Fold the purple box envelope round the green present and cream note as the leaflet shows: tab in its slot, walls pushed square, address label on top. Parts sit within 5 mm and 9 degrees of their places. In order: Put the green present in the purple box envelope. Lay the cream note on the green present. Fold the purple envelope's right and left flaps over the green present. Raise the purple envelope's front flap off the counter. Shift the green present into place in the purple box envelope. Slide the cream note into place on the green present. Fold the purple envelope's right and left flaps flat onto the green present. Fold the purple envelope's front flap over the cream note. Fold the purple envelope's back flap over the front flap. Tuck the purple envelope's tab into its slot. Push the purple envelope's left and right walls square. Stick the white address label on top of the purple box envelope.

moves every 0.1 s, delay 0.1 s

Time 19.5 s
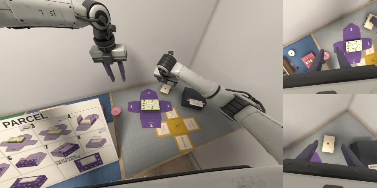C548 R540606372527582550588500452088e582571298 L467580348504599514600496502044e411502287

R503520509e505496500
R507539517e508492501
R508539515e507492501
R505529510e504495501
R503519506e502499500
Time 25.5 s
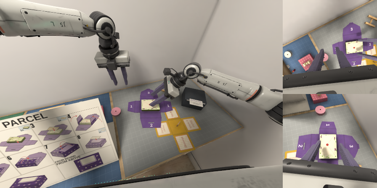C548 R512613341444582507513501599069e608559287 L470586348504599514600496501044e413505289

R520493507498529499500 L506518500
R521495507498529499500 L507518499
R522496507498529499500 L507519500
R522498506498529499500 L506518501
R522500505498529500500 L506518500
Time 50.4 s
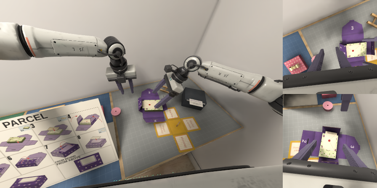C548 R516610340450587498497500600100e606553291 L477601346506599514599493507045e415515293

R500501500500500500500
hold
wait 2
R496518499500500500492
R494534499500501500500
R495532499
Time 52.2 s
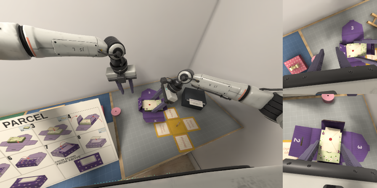C548 R514626339450586499498500600080e604559291 L477601346506599514599493507045e415515293

hold
R500500500500500500491
hold
R500499501
R497499503500497500500
R493499505500495500500e491498508
R495500504500496500500e493497507
R498501501500499500515
hold
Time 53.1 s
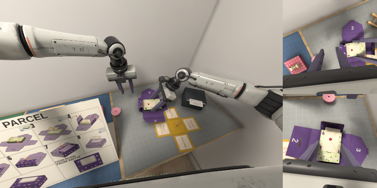C548 R512625341450587496492500600077e601558293 L477601346506599514599493507045e415515293

hold
hold
hold
hold
R501498500
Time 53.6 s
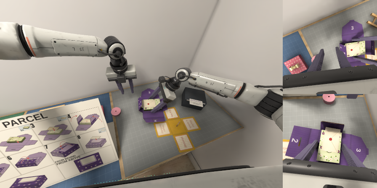C548 R512625341450586496493500600092e601558293 L477601346506599514599493507045e415515293

R501489500
R498480500500500500488
R487480500500501500500
R479485500500502500500
R484492500
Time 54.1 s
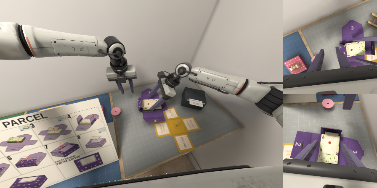C548 R509618341450586497494500600091e601556294 L477601347506599514599493507045e415515293

hold
hold
hold
hold
hold
R499506501500500500491
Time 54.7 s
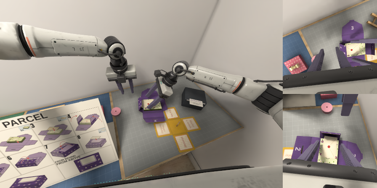C548 R506617341450586497495500600080e599556296 L477601346506599514599493507045e415515293

R499511501
R499510501
R499506501
hold
hold
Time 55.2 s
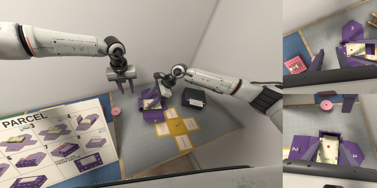C548 R506621341450586497495500600071e598557296 L477601346506599514599493507045e415515293

R500500500500499500484
hold
R500500500500500500496
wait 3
R501499500
R506499499
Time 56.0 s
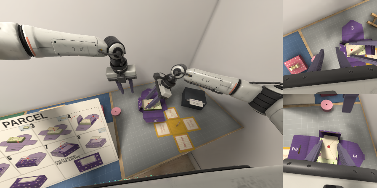C548 R506621341450586497494500600057e598557296 L477601346506599514599493507045e415515293

R511499499500499500500
R513500499
R513500499500499500500
R507501499
R502501500500500500513
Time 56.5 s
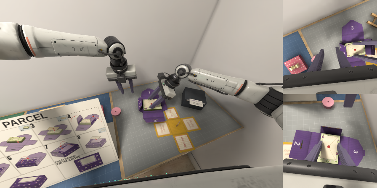C548 R510621341450586496493500600057e601557294 L477601346506599514599493507045e415515293

hold
hold
hold
R500498500
R500490500
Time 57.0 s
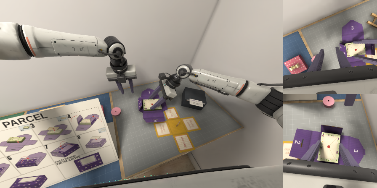C548 R512621341450586496493500600070e602557294 L477601346506599514599493507045e415515293

R500483500
R500488500
R500496500
hold
hold
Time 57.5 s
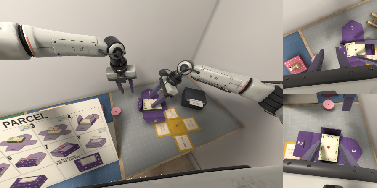C548 R512616341450586496493500600070e602555294 L477601346506599514599493507045e415515293

R503489500500509501466
R506479501499519502500
R509480502499525503500
R510487501499529503500 L501500502500500500512
R511492501499530504500 L507502514502500501500
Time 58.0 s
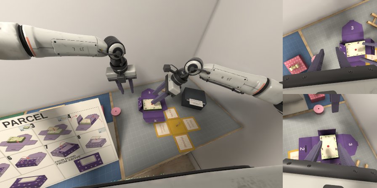C548 R514609341448585508517501598058e608552290 L477601347506599514599493507045e415515293

R513494501500530504500 L516504525504500502500
R515496501500531504500 L525507525504500502500
R516497500500531504500 L531509518505500502500
R516498500501531504500 L534511512505500502500
R517499500501531503500 L535514509505499502500
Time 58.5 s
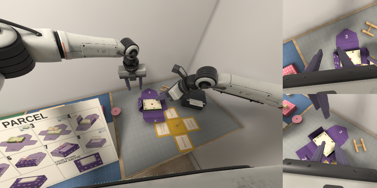C548 R522606341457581540573504568036e617551280 L489605357503598521600496507057e429519297

R518501500502531503500e500504498 L534517506505499502500
R518502500502531503500 L531521504505500502500
R517504499502530503500 L524527503505500502500
R515506500503528502500 L518531502505500502500
R508513500502518501500 L510529501
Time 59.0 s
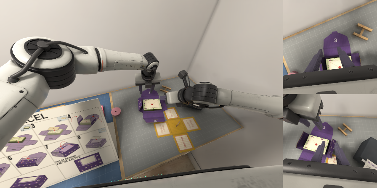C548 R532607341483577561598508518036e617555279 L505617360498596529600500508057e448527298

R500519499 L504525500
R498514499 L500519500
L500513500e499511501
L500507499e498507500
Le498505500
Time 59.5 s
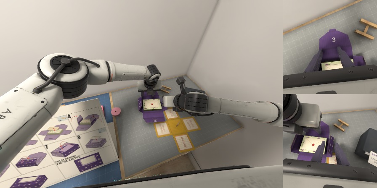C548 R533613341489576564599508508036e613561281 L507627360498595531600500508057e452535298

hold
hold
R494501500500500503500
R488500499501499506500
R485499498501497508500
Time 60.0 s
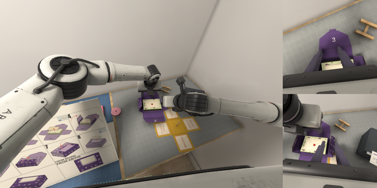C548 R532613341488576564599510508036e613561281 L507627360498595531600500508057e452536298

R486498498501494509500
R486500497501490510500e514492486
R487502496500487511500
R489504497499483511500
R491506497499481511500
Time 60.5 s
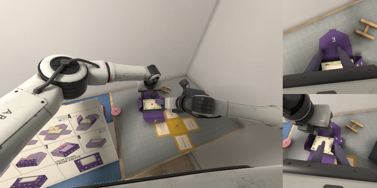C548 R524613339465571561594527522036e618559275 L507627360498595531600500508057e452536298

R494506496498481510500
R496505496498481508500
R497504499499485506500
R498505501
R500505501500498501500
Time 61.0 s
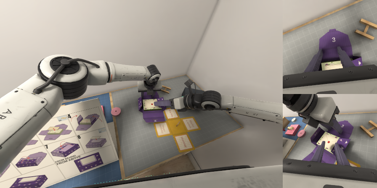C548 R521616338436564542575542551036e624552269 L507627360498595531600500508057e452536298

R500504500
hold
R500502500
hold
L499501499500500500505
L498493499
L494482498499500499514
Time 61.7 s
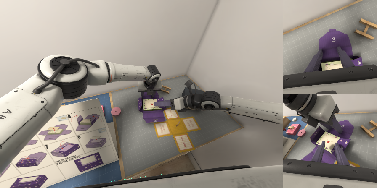C548 R521617338435564542575542551036e624552269 L507627360498595531600500508057e451536298

L488472497497500497500
L484471493495500495509
L483478488494500495500
L488487484494501496500
L496496481494501498500
